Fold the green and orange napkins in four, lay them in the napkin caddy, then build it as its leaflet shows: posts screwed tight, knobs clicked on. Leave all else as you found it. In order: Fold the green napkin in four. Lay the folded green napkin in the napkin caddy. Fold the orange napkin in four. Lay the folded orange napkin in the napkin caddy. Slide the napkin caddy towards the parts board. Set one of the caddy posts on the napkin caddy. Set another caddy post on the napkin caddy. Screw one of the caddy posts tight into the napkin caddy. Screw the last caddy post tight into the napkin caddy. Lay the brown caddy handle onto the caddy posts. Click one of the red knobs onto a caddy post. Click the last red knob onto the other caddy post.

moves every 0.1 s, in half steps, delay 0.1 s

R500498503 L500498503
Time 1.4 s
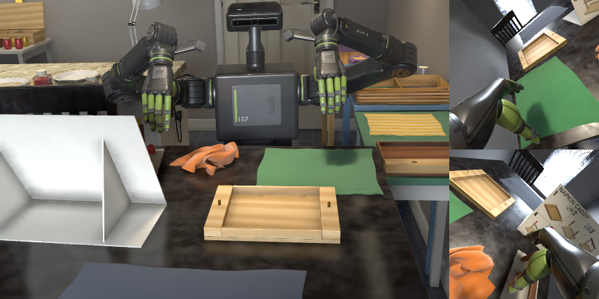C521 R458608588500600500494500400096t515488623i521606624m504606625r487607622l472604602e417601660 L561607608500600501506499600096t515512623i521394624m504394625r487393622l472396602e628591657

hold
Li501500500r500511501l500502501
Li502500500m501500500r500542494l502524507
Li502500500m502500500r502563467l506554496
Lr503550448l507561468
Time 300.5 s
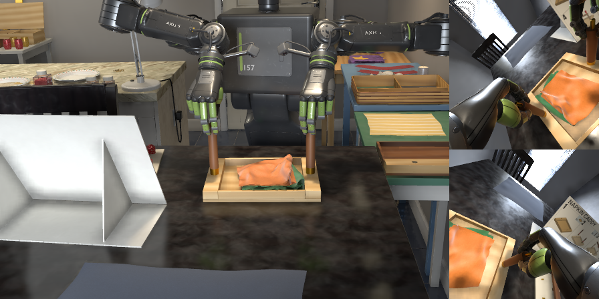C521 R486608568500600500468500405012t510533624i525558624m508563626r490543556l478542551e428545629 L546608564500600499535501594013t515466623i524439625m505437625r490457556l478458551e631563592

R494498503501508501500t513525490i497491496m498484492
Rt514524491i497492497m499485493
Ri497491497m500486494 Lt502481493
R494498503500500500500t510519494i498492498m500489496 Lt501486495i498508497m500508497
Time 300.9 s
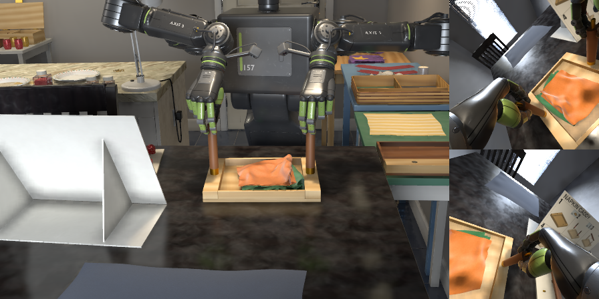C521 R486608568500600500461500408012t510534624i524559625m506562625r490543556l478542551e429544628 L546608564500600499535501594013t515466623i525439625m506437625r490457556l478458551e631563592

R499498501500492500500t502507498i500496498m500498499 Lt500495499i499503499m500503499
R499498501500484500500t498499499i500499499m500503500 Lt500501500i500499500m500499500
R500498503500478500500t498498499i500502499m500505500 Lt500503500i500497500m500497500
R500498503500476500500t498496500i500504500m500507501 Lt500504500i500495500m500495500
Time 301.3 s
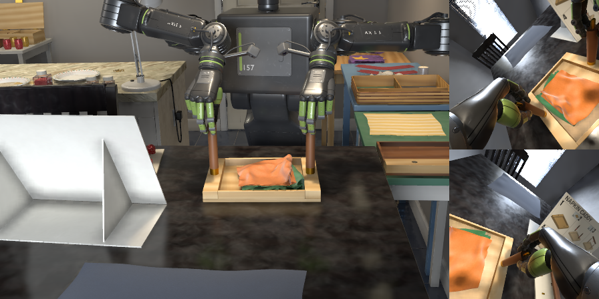C521 R485608568500600500466500406015t512532624i525562625m506561625r490543556l478542551e428545629 L546608564500600499535501594015t515467624i525439625m506436625r490457556l478458551e631563592

R500498503500474500500t501489500i500511500m500511500r500499502l500499504e483502514 Lt500511500i500489500m500490500r500500503l500502504
R499498504500474500500t503490500i499510500m500508500r500498506l500499503 Lt500509500i499491500m500494500r500501504l500501503
R497498503499476499500t504494500i499506500m500504500r500499504l501498506 Lr500502507l501502506
R500498503499480499500l500500503 Li499499500r500501504l501500503
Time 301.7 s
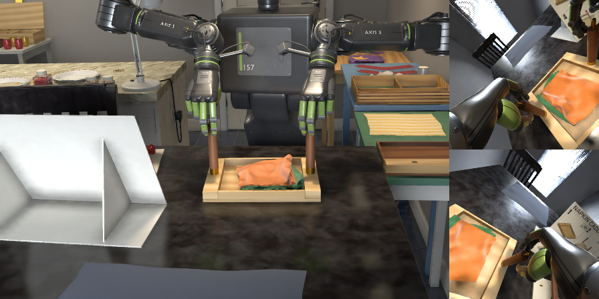C521 R486608568500600500487500401036t513521624i524572625m506572625r490541560l478541554e423546633 L546608564500600499535501594035t515478624i525428625m506427625r490458559l478460554e631563592

Rr500500502l500500503 Lm501500500r500499504l500500503
R500498503500496500500l500500502 Lr500500502l500500502
Rr500500502 Lt500500501r500500502
Rr500500502
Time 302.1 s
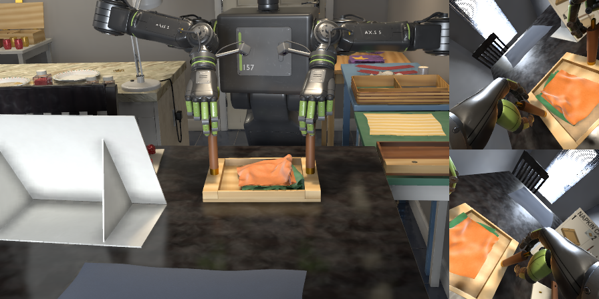C521 R486608568500600500494500400037t514521624i524573625m506572625r490541562l478540557e422547634 L546608564500600499535500594036t515478624i524427625m506427625r490458564l478460558e631563592

R500494503t501496501i500504501m500504500r500500502l501500501 L500492503t500503500i500497500m500497500r500501501l501500501
R499472501r500500502 L500470503t500503500r500501501
R497446503 L501444501r500501501
R491432506500496500500t500499500r500499501l500499501 L504430501501502501500
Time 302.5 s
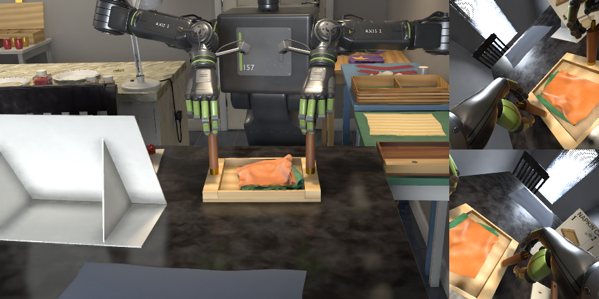C521 R486604568500600500494500400043t515518625i524576626m506576625r490541565l479540559e422545635 L546604564500600499535501594041t515481624i524425625m507425625r490460565l479460559e631561592

R484432510500488500500r500499501e489474528 L513430501500506500500
R472454514499478501500 L524450499500512500500
R459478518499470501500 L535474496500516500500
R453492521500464500500 L541486496500518500500
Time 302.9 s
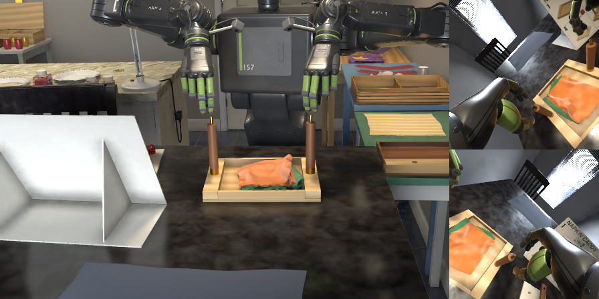C521 R481593570500600499506499400044t515517625i524576626m506576625r490540566l478539560e417543643 L550592563500600500541500591042t515481624i524425625m507424625r490460566l479460559e636559597

R452494520501464499500 L541490496500518500500
R452496520500464500500 L541490496500518500500
R452498520500464500500 L544490496500518500500
R452498520500464500500 L542490497500518500500
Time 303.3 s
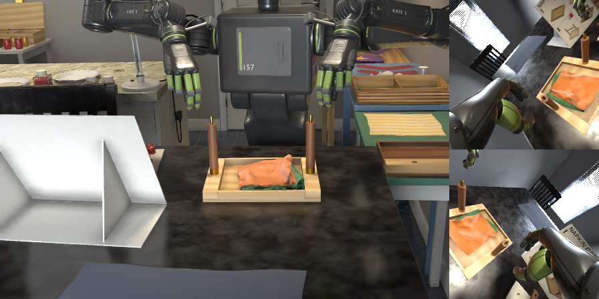C521 R472592574500600500529500404044t515517625i524576626m506576625r490540566l478539560e410548650 L558590562500600500551500586042t515481624i524425625m507424625r490460566l479460559e642561603

R450500521500464500500 L540490497500518500500
R448506524499462501500 L535492496500516500500
R445514527499462501500 L533492496500514500500
R442520527500464500500e483526537 L531494497500514500500
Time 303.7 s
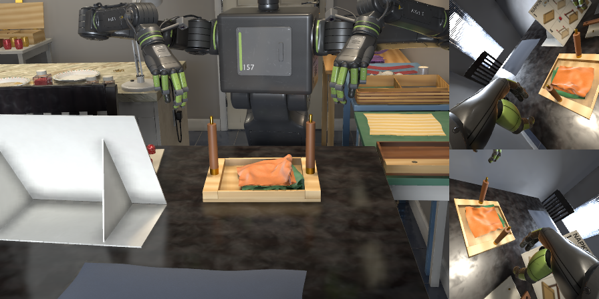C521 R462593578500600500554500416044t515517625i524576626m506576625r490540566l478539560e404555659 L567589561499600500562501578042t515481624i524425625m507424625r490460566l479460559e648564610

R439524530501464501500 L527494499500514500500
R439526530501464501500 L527494499500514500500
R441526528500464500500 L527494499499512499500
R441526528500464500500 L528494497499512499500
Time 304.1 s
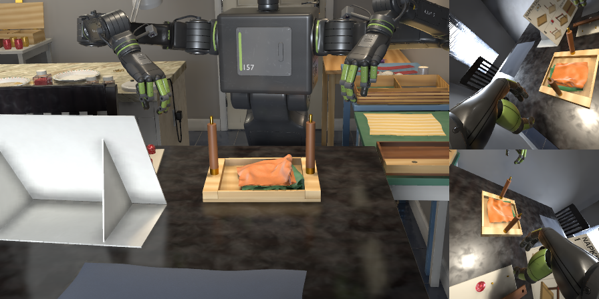C521 R449598584500600500575500434044t515517625i524576626m506576625r490540566l478539560e401561666 L573588560499600500570501571042t515481624i524425625m507424625r490460566l479460559e651565614

R441526528501462501500 L527494499500514500500
R441526528500462503500 L527494499500514500500
R441528528499464501500 L527494499500512500500
R443530528500464500500e499510504 L527496499501512499500
